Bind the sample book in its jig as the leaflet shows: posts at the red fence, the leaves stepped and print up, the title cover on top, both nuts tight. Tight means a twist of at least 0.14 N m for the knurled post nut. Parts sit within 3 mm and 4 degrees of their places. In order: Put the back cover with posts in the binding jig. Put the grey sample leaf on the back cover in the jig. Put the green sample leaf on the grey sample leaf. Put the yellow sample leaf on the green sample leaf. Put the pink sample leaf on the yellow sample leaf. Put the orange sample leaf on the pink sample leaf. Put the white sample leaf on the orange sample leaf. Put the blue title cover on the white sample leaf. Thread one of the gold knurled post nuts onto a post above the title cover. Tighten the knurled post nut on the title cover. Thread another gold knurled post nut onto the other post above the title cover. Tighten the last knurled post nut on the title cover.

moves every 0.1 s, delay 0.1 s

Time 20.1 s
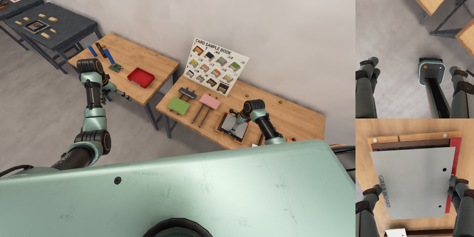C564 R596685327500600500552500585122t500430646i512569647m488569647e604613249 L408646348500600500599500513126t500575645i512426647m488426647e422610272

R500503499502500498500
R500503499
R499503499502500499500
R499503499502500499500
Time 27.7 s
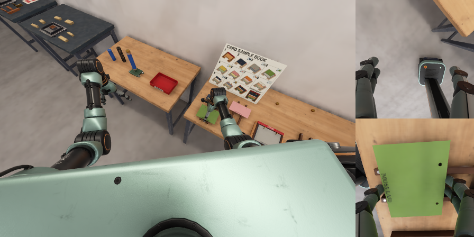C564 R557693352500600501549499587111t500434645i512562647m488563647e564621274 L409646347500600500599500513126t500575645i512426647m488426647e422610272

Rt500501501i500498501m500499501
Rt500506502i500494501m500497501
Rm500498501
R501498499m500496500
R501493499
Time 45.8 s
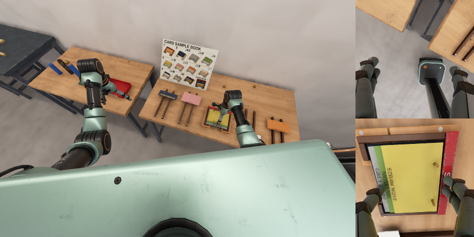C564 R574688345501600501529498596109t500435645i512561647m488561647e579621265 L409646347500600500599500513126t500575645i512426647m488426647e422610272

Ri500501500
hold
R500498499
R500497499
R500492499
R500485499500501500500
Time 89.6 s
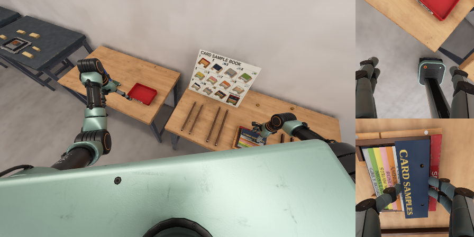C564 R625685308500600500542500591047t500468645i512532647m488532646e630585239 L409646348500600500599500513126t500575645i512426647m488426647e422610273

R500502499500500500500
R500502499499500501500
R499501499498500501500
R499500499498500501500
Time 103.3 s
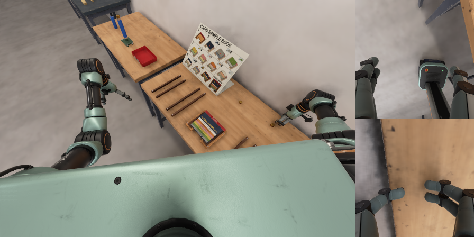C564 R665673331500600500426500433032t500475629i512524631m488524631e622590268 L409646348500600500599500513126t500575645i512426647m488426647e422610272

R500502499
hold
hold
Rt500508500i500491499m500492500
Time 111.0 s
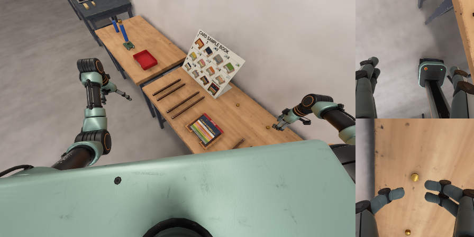C564 R653667322500600500440500420032t500475629i512524631m488524631e634576252 L409646348500600500599500513126t500575645i512426647m488426647e422610272

hold
R499521500501501500500
R498542502
R496541502
R497528501
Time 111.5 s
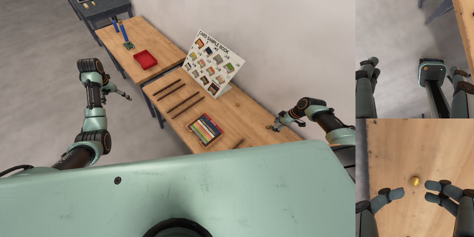C564 R653677323499600501439500420032t500475629i512524631m488524631e628587253 L409646348500600500599500513126t500575645i512426647m488426647e422610273

R498517499
R499509499500500499500
R499503499
hold
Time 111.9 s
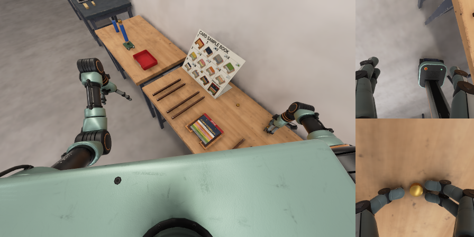C564 R653686323500600500440500420032t500475629i512524631m488524631e622595256 L409646348500600500599500513126t500575645i512426647m488426647e422610272

hold
Rt500505500i500496500m500496500
Rt500512500i500488500m500488500
Rt500512500i500488500m500488500
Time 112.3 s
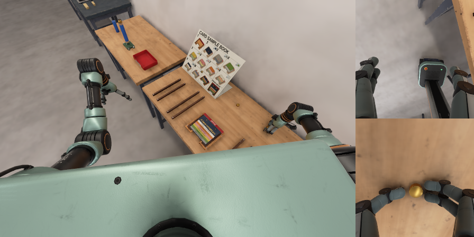C564 R652686323500600500440500420027t500477629i512522631m488522631e622595257 L409646348500600500599500513126t500575645i512426647m488426647e422610272

Rt500509500i500495500m500493500
Rt500495500m500500499
Rt500497498i500498498m500499498
Rt500499497i500496498m500497498
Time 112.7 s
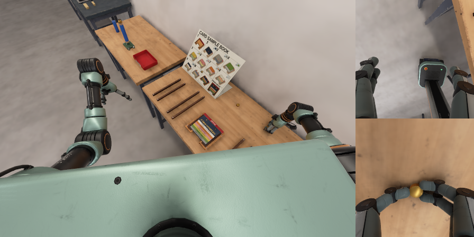C564 R652686323500600500440500420016t500482630i512515631m488515631e622595257 L409646348500600500599500513126t500575645i512426647m488426647e422610273

Rt500503497i500496498m500496498
R500497499m500497499
R500493499500499500500t500504499i500496499m500496499
R498487499
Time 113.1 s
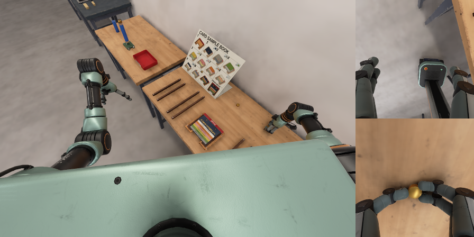C564 R652686323500600500440500420014t500482628i512513630m488513630e622595256 L409646348500600500599500513126t500575645i512426647m488426647e422610272

R494479498500498500500i500496499
R487473497500496500500t500504499i500495498m500496499
R471476497500495500500
R455483496500495500500
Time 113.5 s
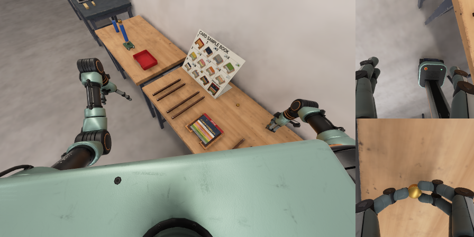C564 R650678323500600500442500418013t500482628i512513630m488512630e627589252 L409646348500600500599500513126t500575645i512426647m488426647e422610272

R448490496500494500500
R446492496500494501500
R446493496500494501500
R447493496500494500500
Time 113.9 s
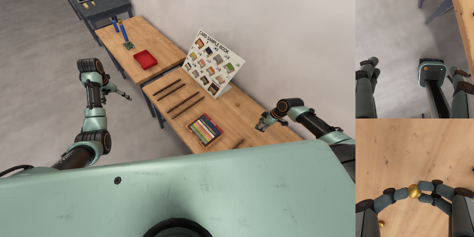C564 R626673321500600500451501413013t500482629i512513630m488512630e630585247 L409646348500600500599500513126t500575645i512426647m488426647e422610273

R447493496500495500500
R447493496500495501500
R447493496500494501500
R448493496500494500500
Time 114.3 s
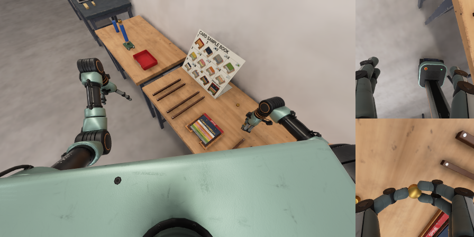C564 R603670320500600501458501409013t500482629i512513630m488512630e624594244 L409646348500600500599500513126t500575645i512426647m488426647e422610273

R446494496500494500500
R445494496500494500500
R446493497500494500500
R450493497500494500500m500496498
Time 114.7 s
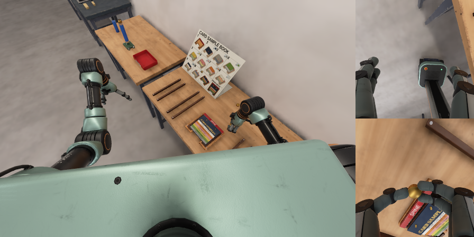C564 R579668318500600501467501406013t500482629i512513630m488512630e606612242 L409646348500600500599500513126t500575645i512426647m488426647e422610273

R457495496499495500500
R468496497499497500500
R479497498500498500500
R488498499
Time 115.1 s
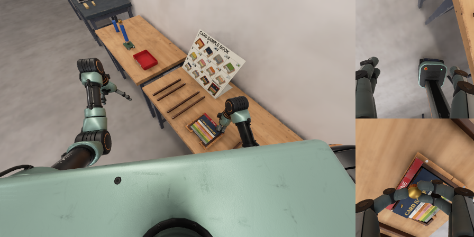C564 R563666317500600500473500404013t500482629i512512630m488512630e582624241 L409646348500600500599500513126t500575645i512426647m488426647e423610273

hold
hold
hold
R500499499
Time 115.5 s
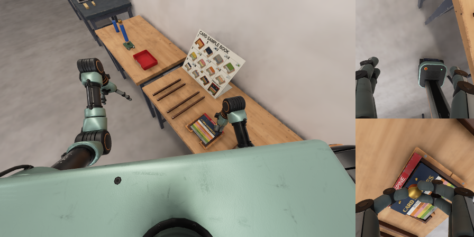C564 R561666317500600500474500404013t500482629i512512630m488512630e577625241 L409646348500600500599500513126t500575645i512426647m488426647e422610273

R500501498
R500508496
R501516494
R501517495
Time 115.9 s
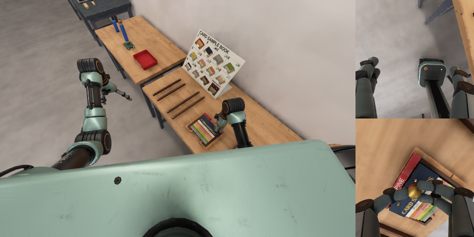C564 R561668316500600500474500404013t500482629i512512630m488512630e577625240 L409646348500600500599500513126t500575645i512426647m488426647e422610272

R501514497
R500509499
R500506499t500504499m500495497
R500504499
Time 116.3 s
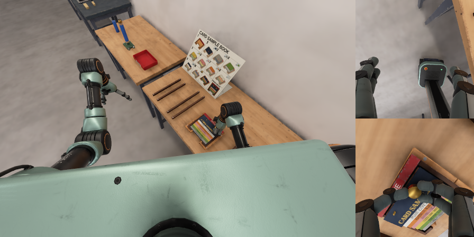C564 R561674315500600500474500404013t500482629i512512630m488512630e576625238 L409646348500600500599500513126t500575645i512426647m488426647e422610273

R500503499
R500503499
R500502499t500503500i500497499m500497498
R500501499
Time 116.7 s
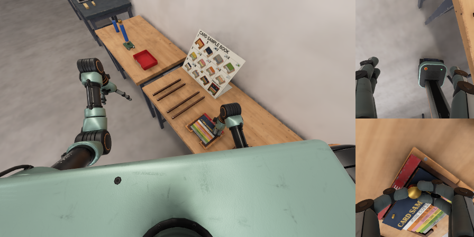C564 R561676315500600500474500404013t500482629i512512630m488512630e576625237 L409646348500600500599500513126t500575645i512426647m488426647e422610273

Rt500503499
Ri500498499
hold
hold
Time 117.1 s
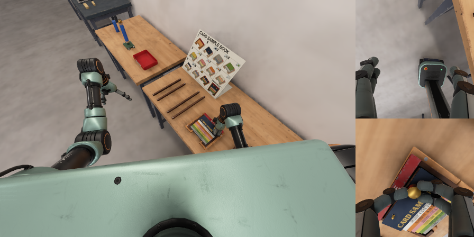C564 R561676315500600500474500404013t500482630i512512630m488512630e575625237 L409646348500600500599500513126t500575645i512426647m488426647e422610272

R500499499
hold
R501500499
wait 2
Rt500504498
hold
R501499499500512501500t500507497i500496498m500495498
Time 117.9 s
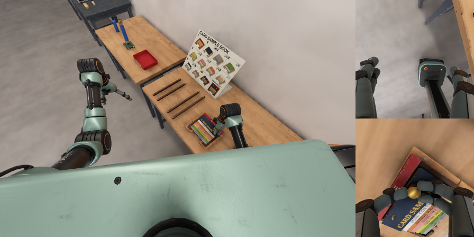C564 R561677315500600500474500404013t500482630i512512630m488512630e576625237 L409646348500600500599500513126t500575645i512426647m488426647e423610272

R500499499500535501500t500510495i500493497m500492496
R500499499500551500500t500512493i500492496m500491495
R500499499500556500500t500512493i500491496m500489495
R500499499500557500500t500512493i500492496
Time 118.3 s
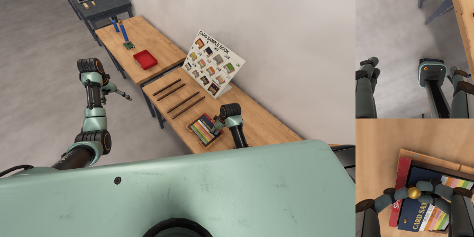C564 R561677315500600500443500418012t500482630i512511630m488512630e576625237 L409646348500600500599500513126t500575645i512426647m488426647e422610272

R499498498500556500500
R499498499500557500500t500511494
R500499499500556500500
R500499499500556500500
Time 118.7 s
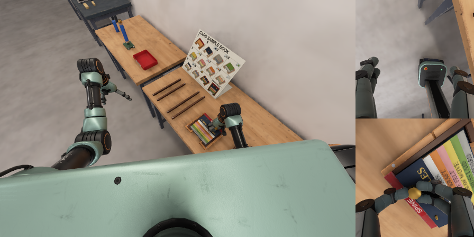C564 R560677315500600500401500489010t500483629i512510630m488510629e575625237 L409646348500600500599500513126t500575645i512426647m488426647e422610272

R499499499500557500500t500510495i500493497m500492496
R499499499501557500500
R500499499501556500500
R500499499500556501500m500493496
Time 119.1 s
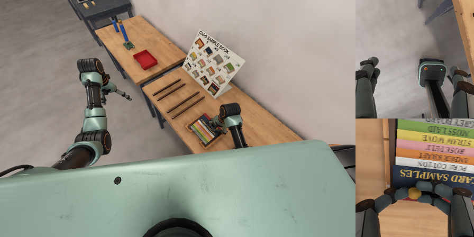C564 R560677316500600500434500575010t500483630i512510630m488510630e575625237 L409646348500600500599500513126t500575645i512426647m488426647e422610272

R500499500500558501500
R500498500500557500500
R500498499500557500500t500509495
R500499499500556500500i500494497m500493497
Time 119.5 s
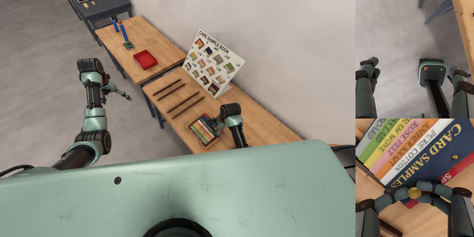C564 R561677316500600500514500599010t500483630i512511630m488510630e575625238 L409646348500600500599500513126t500575645i512426647m488426647e422610272

R500499499500556500500
R501499499500556500500
R501498499500558500500
R501499499500557500500
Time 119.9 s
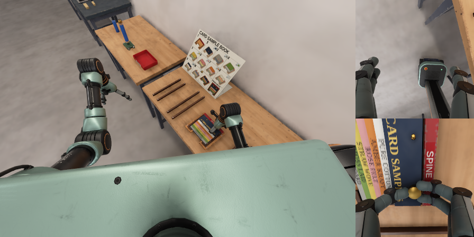C564 R561677316500600500583500556010t500483630i512511630m488510630e575625238 L409646348500600500599500513126t500575645i512426647m488426647e422610273

R500499499500556500500
R500499498500557500500
R500498498500557501500t500505497i500496498m500496498
R500499498500556501500t500501500i500499500m500499500
